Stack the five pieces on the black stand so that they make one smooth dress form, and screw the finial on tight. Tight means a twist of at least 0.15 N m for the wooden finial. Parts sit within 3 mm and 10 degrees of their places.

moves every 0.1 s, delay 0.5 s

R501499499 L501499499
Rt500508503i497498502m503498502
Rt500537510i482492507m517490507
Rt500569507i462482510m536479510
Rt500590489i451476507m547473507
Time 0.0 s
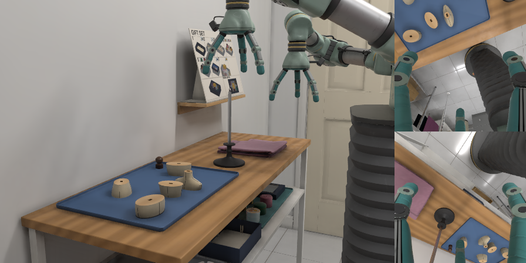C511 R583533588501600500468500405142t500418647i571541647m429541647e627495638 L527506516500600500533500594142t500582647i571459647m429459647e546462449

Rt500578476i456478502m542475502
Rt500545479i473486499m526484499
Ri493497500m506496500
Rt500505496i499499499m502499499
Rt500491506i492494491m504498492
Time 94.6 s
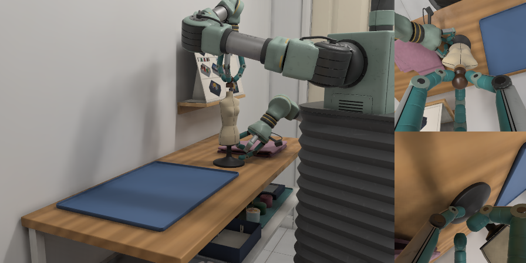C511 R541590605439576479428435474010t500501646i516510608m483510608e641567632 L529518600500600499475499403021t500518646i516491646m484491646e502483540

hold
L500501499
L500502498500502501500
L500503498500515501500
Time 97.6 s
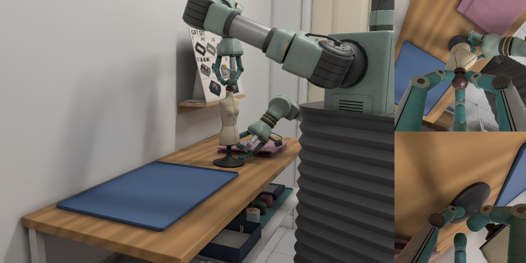C511 R540590605439576479428435474010t500500646i516510608m483510608e641567632 L529521601501600501585499553021t500517646i516491645m484490646e505468534

L500503499499552500500
L500503499499533500500
hold
L500503499500507500500
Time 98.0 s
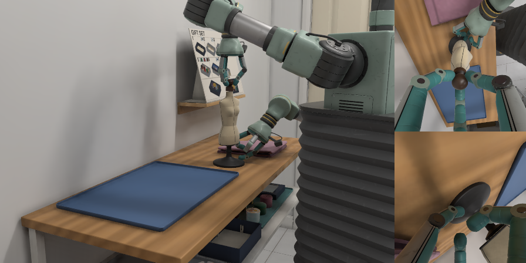C511 R540590605439576479428435474010t500500646i516510608m483510608e641567632 L529521600501600500597499475021t500518646i516491645m484490646e506465533

hold
hold
hold
L500503499499499500500t500495498i492504497m508504497
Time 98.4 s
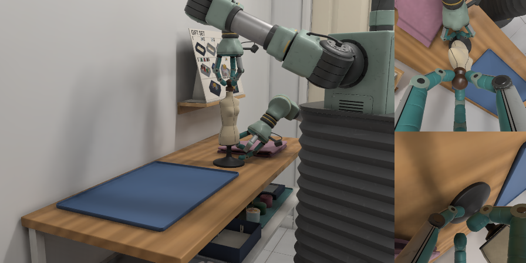C511 R540590605439576479428435474010t500500646i516510608m483510608e641567632 L529521600500600500562500422021t500518646i516491645m484490646e507464533

Rt500490505 L501502499499498500500t500499500i499500500m501500500
L501502499499493500500t500501500i501499500m499499500
L501501499500486500500t500503500i502499500m498499500
L500499499500468500500t500504500i503498500m497499500
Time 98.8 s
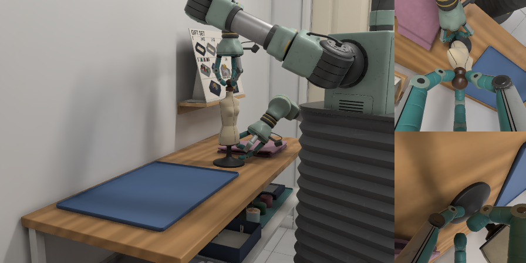C511 R540590605439576479428435474010t500500646i516510608m483510608e641567632 L529521600500600500559500420021t500518646i517491646m484490646e507464533

L500496499501449500500t500506500i504497500m495498500
L501496499500434500500i504497500
L501496500500427500500t500504500m496498500
L500497500500426500500
L500497500500425500500
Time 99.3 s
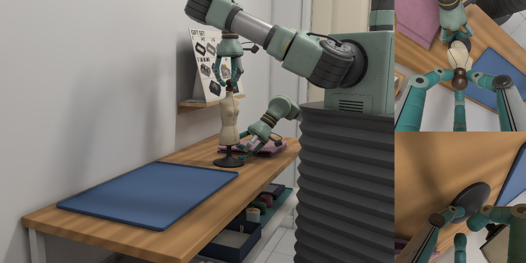C511 R540590605439576479428435474010t500500646i516510608m483510608e641567632 L529521600500600499564499423025t500520646i519490646m483489646e507464534

L500497499500426501500e497509503
L501498499500425501500t500500501
L501499499500425501500i500500501
L501499500500425500500
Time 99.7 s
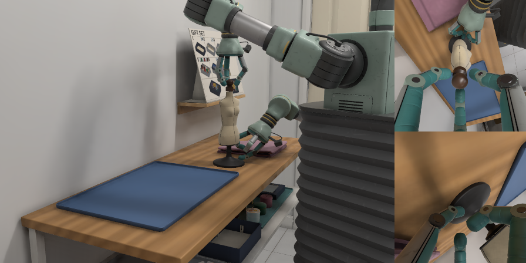C511 R540590605439576479428435474010t500500646i516510608m483510608e641567632 L529520600501600500596499474035t500526646i523487646m478487646e506465533

Rt500490505 L501499500501426500500
L501498499500426500500
L501499499500426500500
L501499499500425500500
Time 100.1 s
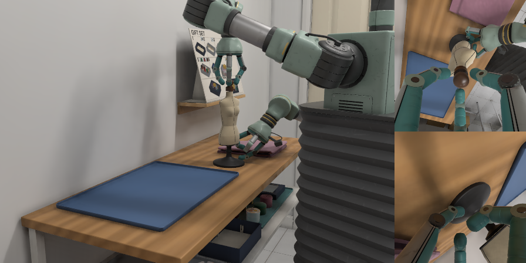C511 R540590605439576479428435474010t500500646i516510608m483510608e641567632 L528520600500600500586500552038t500527646i523487646m477486646e505467534

L500499500500425500500
L500499500500425500500
L500499500500426500500
L501499500500426500500
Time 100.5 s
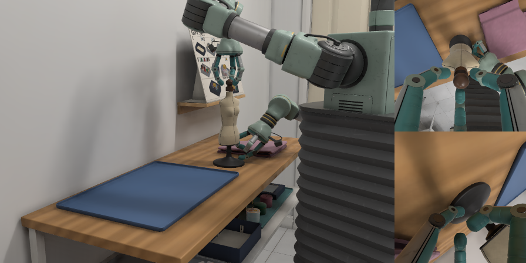C511 R540590605439576479428435474010t500500646i516510608m483510608e641567632 L528520601500600500512500599038t500527647i523487647m477486646e504470535

L501499500500426500500
L501499500500425500500
L501499500500425500500e498515508
L501499500500425500500
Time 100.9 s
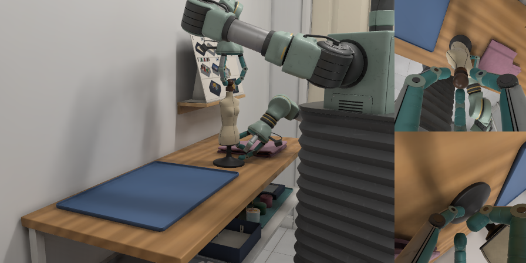C511 R540590605439576479428435474010t500500646i516510608m483510608e641567632 L528520600500600500436500577038t500527647i523487647m477486646e503473535

L501499500500426500500
L502499500500426500500
L502499500500426500500
L502500500500427500500
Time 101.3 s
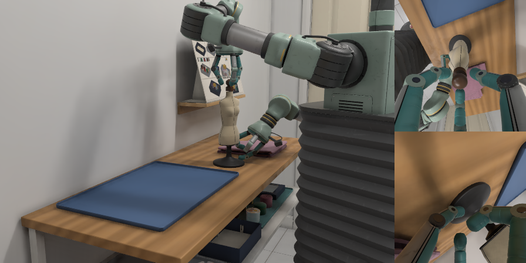C511 R540590605439576479428435474010t500500646i516510608m483510608e641567632 L528520600500600500401500517038t500527647i523487647m477486646e503475536

L501499500500434500500
L501499499500445500500
L501498499500464500500
L501499499
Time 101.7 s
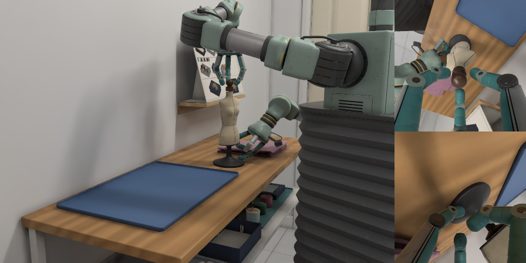C511 R540590605439576479428435474010t500500647i516510608m483510608e641567632 L528520600500600500427500432038t500527647i523487647m477486646e502481538

L501499499500493500500
hold
hold
hold
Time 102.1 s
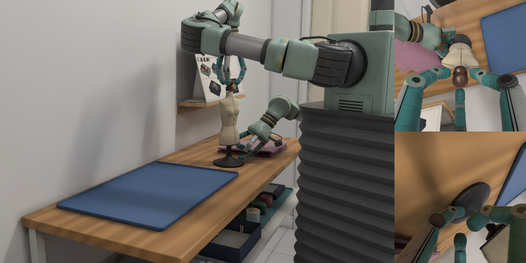C511 R540590605439576479428435474010t500500647i516510608m483510608e641567632 L528520600500600500488500401038t500527647i523487647m477486646e502484540

Lt500494500i495503500m503502501
hold
Lt500494499i495503499m504502500
Lt500494500i495503500m505503500
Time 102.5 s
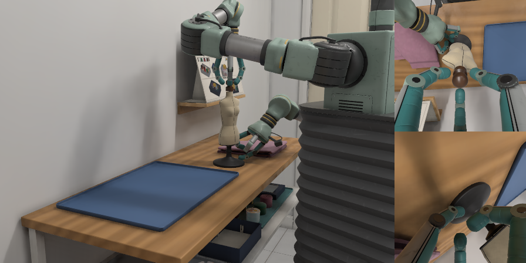C511 R540590605439576479428435474010t500500646i516510608m483510608e641567632 L529520600500600500498500400038t500527647i523487647m477486646e502484540

Lt500495500i495503500m505503500
Lt500500499i499500500m504503500
Lt500501499i500500499m505503500
Lt500495498i494504497m504502498
Lt500489496i488507494m509505495
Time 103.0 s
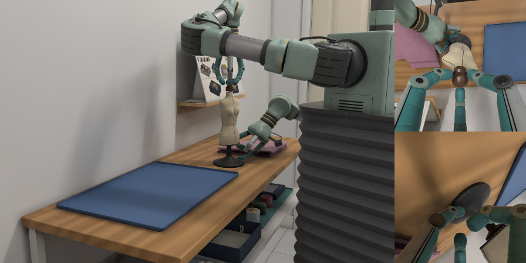C511 R540590605439576479428435474010t500500646i516510608m483510608e641567632 L529520600500600500498500400029t500521647i519489647m479488647e502484540

Lt500487495i485509493m511506493
L501499500t500488496
Lt500489496
hold
hold
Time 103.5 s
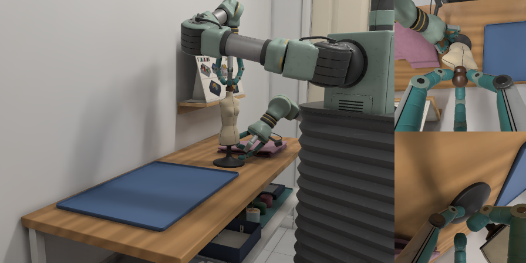C511 R540590605439576479428435474010t500500646i516510608m483510608e641567632 L528520600500600500498500400023t500519647i518490647m484491647e502484540

L500499500500515500500
L500499500500532500500
L500499500500553500500t500488495i486509493m512507494
L500499500500566500500t500487494i484510492m514508493
L500499500500575500500t500489495i486510493m512507494
L500499500500578500500t500488495i485511492m514507493e502489497
L501499500500579500500t500486494i483512491m515508492
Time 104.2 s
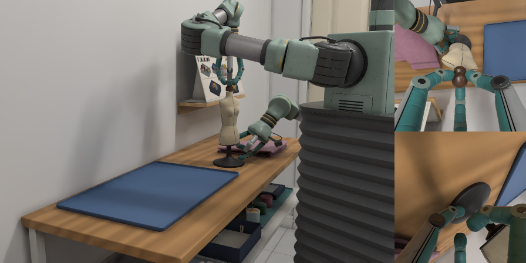C511 R540590605439576479428435474010t500500646i516510608m483510608e641567632 L528520600500600500492500400021t500518647i517490647m484491646e502484540

L501500500500579500500i482513490m516509491
L501499500500580500500
L501499500500580500500i483513490
L501499500500580500500
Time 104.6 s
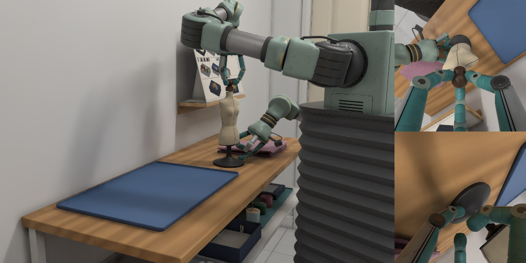C511 R540590605439576479428435474010t500500646i516510608m483510608e641567632 L528520600500600499422499437021t500518647i517490647m484491646e502479538

L501500501500579500500
L501500500500579500500
L501500500500580500500
L501499500500580500500
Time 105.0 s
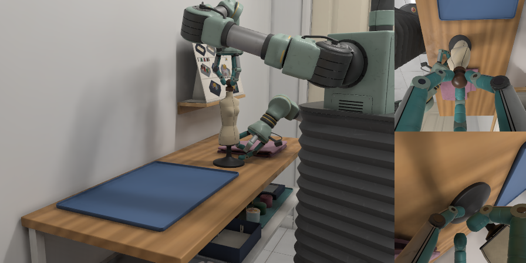C511 R540590605439576479428435474010t500500646i516510608m483510608e641567632 L528520600499600499402500518021t500517647i516490647m484491646e503475537

L501499500500580500500
L501499500500580500500
L501499500500580499500
L501499500500580499500
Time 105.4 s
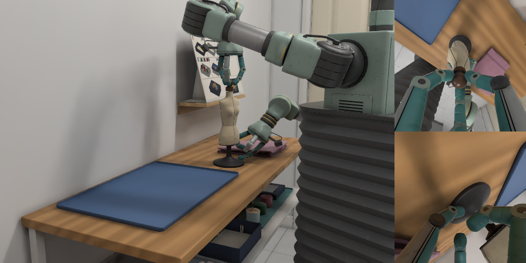C511 R540590605439576479428435474010t500500647i516510608m483510608e641567632 L528520601499600500441500580021t500517647i516490647m484491646e504472536

Rt500490504 L501499500500579500500
L501499500500579500500i483514490m517508491
L501499499500580500500
L500499499500580500500
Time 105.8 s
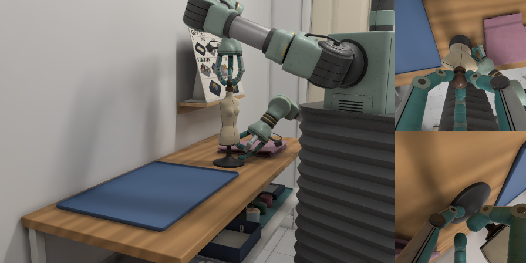C511 R540590605439576479428435474010t500500647i516510608m483510608e641567632 L528520601499600500534500594021t500517647i516490647m484491646e505468535

L500500499500580500500
L500500499500580500500
L500500500500578500500
Rt500491505 L500499500500567500500
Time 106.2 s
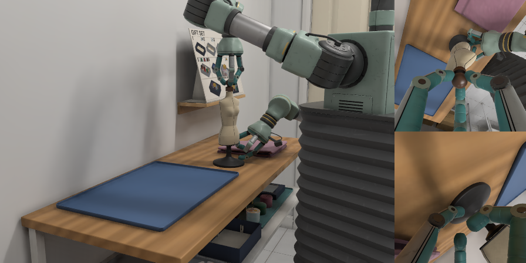C511 R540590605439576479428435474010t500500646i516510608m483510608e641567632 L529520601500600500589500546020t500517647i516490647m484491646e506466534

L500499500500553500500
L501499500500533500500
L501499500500518500500
hold
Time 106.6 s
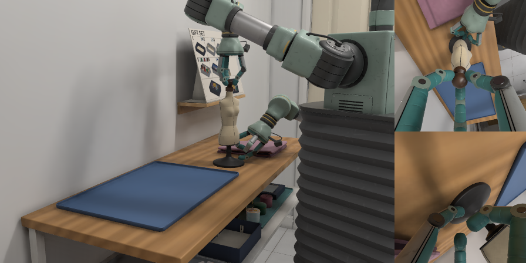C511 R540590605439576479428435474010t500500646i516510608m483510608e641567632 L529520600500600500588500452020t500517647i516490647m484491646e507464533

hold
hold
hold
L501499500500499500500t500493497i492507496m509504496
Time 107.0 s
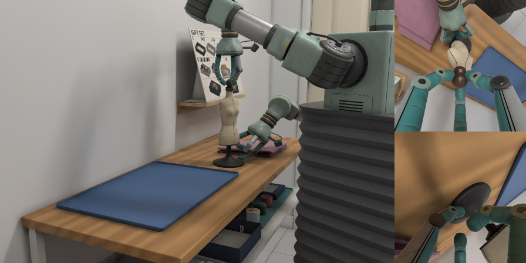C511 R540590605439576479428435474010t500500646i516510608m483510608e641567632 L529520600501600500558500418021t500518647i516490647m484491646e507463533

L501499500500497500500t500499500i499500500m501500500
L501499500500493500500t500501500i501499500m499499500
L501500500500486500500t500502500i502499500m498499500
L500500500500467501500t500503499i503498499m497498499
L500500499500448501500t500508499i506496499m493496499
L500499499500433500500t500508499i505497500m494497500e497509503
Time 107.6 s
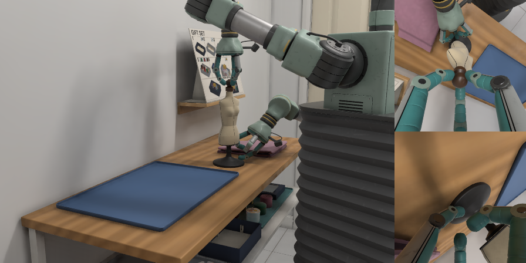C511 R540590605439576479428435474010t500500646i516510608m483510608e641567632 L529520600501600500555499417021t500518647i517490647m484491646e507463533

L500499499500427500500t500505500
L500498499500425500500t500501500i501500500m499499501
L500498500500425500500
L501498500500425500500
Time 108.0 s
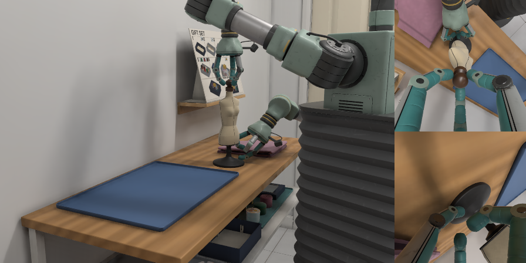C511 R540590605439576479428435474010t500500646i516510608m483510608e641567632 L529520600500600500571500429028t500522647i519489647m481489646e507463533

L501499500500425500500
L501499499500424500500
L501499499500424501500
L501499499500424501500
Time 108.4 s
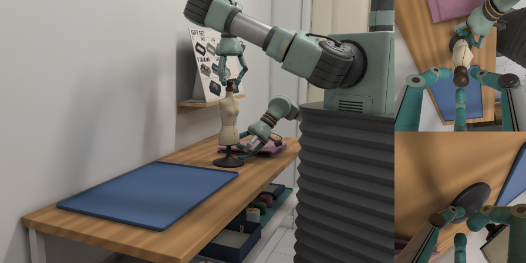C511 R540590605439576479428435474010t500501646i516510608m483510608e641567632 L528520601500600500600500500039t500528647i523486647m476486647e506465534

Rt500490505 L501499500500425501500
L501499500501425500500
L501499500501424500500
L501499499500424500500
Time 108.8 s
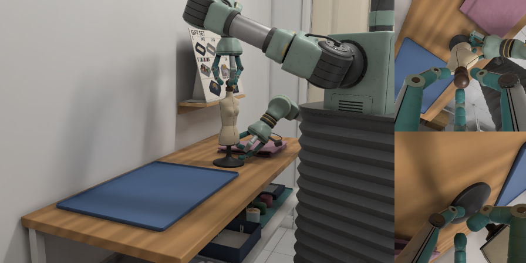C511 R540590605439576479428435474010t500501646i516510608m483510608e641567632 L528520601500600500561500579038t500528647i523487647m477486647e505468534

L501500499500424500500e497513506
L501499500500425500500
L501499499500425500500
L501499499500424500500
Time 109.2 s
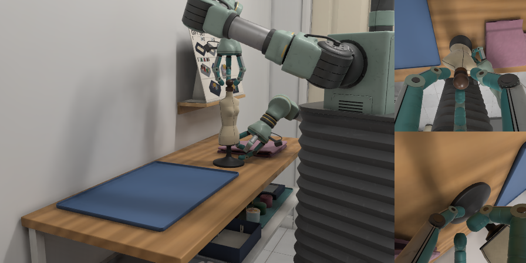C511 R540590605439576479428435474010t500500646i516510608m483510608e641567632 L527520601499600500494500600038t500528647i523487647m477486647e505469535

L501499499500424500500
L501499499500424500500
L501499500500425500500
L501499500500425500500
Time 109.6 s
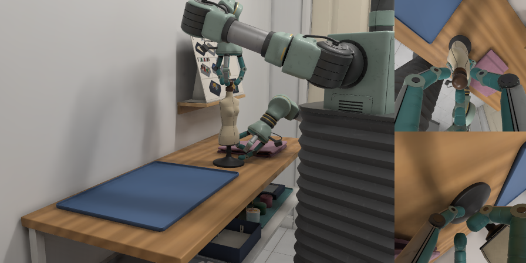C511 R540590605439576479428435474010t500500646i516510608m483510608e641567632 L527520600499600500422499563038t500528647i523487647m477486647e504473535

L501499500500425500500
L501499500500424500500e498517507
L501499500500426500500
L501500500500433500500
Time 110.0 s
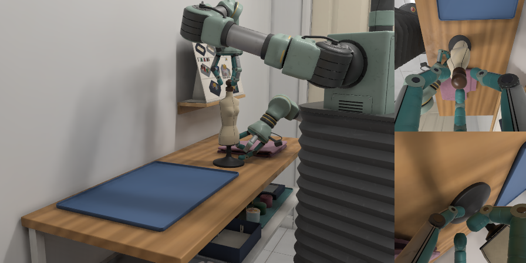C511 R540590605439576479428435474010t500500646i516510608m483510608e641567632 L527520600500600500403499476038t500528647i523487647m477486647e502477537

L501499499500445500500
L501499499500464500500
L502499499500481500500
hold
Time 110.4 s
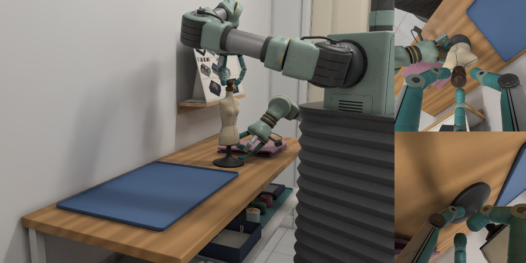C511 R540590605439576479428435474010t500500646i516510608m483510608e641567632 L528520600500600500443500418038t500527647i523487647m477486647e502480538

hold
hold
hold
Lt500495500i495503500m505503500
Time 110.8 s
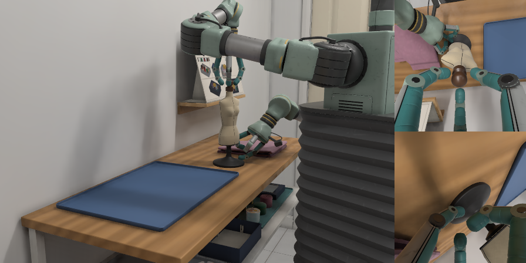C511 R540590605439576479428435474010t500500646i516510608m483510608e641567632 L528520600500600500497500400038t500527647i523487647m477486647e502484539

hold
Lt500495500m505503500
Lt500495500i495503500m505503500
Lt500495500i495503500m505503500
Lt500495500i499500500m505503500
Lt500500499i500500499
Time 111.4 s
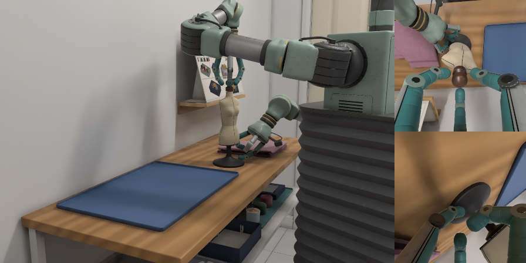C511 R540590605439576479428435474010t500500646i516510608m483510608e641567632 L528520600500600500500500400037t500526647i522487647m477487647e502485540

Lt500495497i492505496m507504496
Lt500491496i486509493m512507493
Lt500490496i485509493m512507493
hold
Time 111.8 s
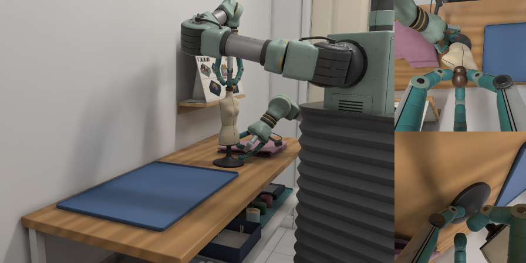C511 R540590605439576479428435474010t500500646i516510608m483510608e641567632 L528520600500600500500500400024t500520647i518490648m484490647e502485540

hold
L500498499500515500500
L500498499500532500500
L500498500500553500500
L500498500500566500500m513507493
L500498500500575500500t500489495i484510492m514507492
L500498500500578500500t500488495i483511491m516508491
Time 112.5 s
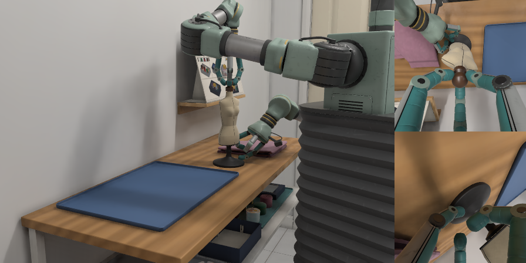C511 R540590605439576479428435474010t500500646i516510608m483510608e641567632 L528520600500600500500500400021t500519646i517490647m485491647e502484540

L500498500500580500500i482512490m517509490
Rt500489505 L500498500501580500500
L500498500501580500500
L500498500501580500500
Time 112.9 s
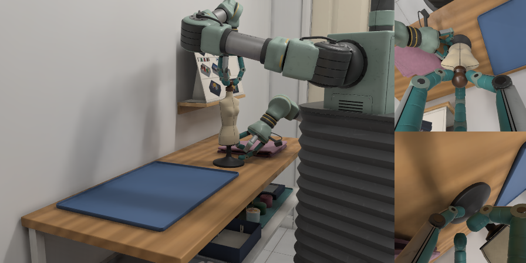C511 R540590605439576479428435474010t500500646i516510608m483510608e641567632 L528520600500600499456499410021t500519646i517490647m485492647e502482539

L500498500500580500500e503491499
L500498500500580501500
L501499500500580501500
L501499500501580500500
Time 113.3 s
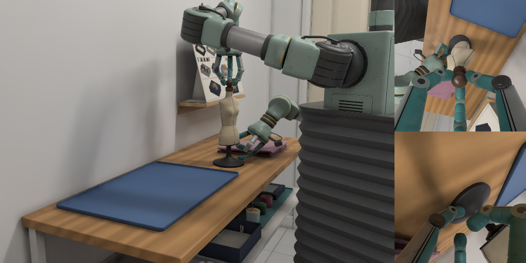C511 R540590605439576479428435474010t500500646i516510608m483510608e641567632 L528520600500600499403500474021t500518646i517489647m485491647e503477537

L501499499500580500500
L500498499500580500500
L500498499500580500500i483513490m518508490
L501498500501580500500
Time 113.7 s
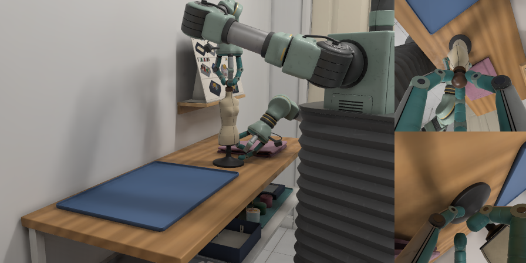C511 R540590605439576479428435474010t500500646i516510608m483510608e641567632 L528520601500600500424500565021t500518646i517489647m485491647e504473536

L501498500501580500500
L501498500501580500500
L500498500500580500500
L500498500500580500500
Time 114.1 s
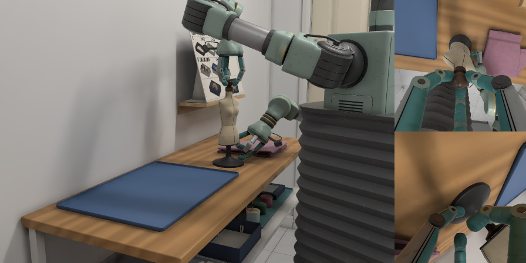C511 R540590605439576479428435474010t500500646i516510608m483510608e641567632 L528520601500600500490500600021t500518646i516489647m485492647e505470535

L501498500500580500500t500488494i484513490m519507489
L501498500500580500500
L501498500500580500500
L501498500500578500500
